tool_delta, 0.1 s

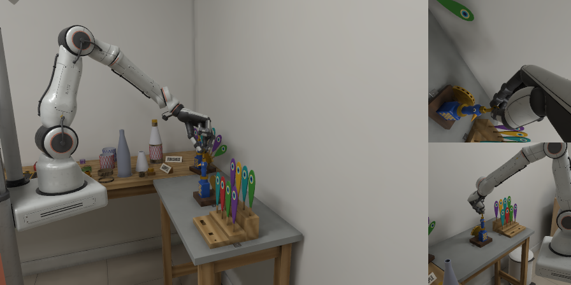R -48 328 1292, 25 86 -44, 92 -6 40, 0, tips 21 54 177, 34 73 179, 9 76 178, -15 61 79, -31 60 72. Base. Camera 578, 0 23 97, 100 0 0

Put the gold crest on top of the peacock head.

R501499500498500501500t502511497i498493497m499494497r500500500l501500500
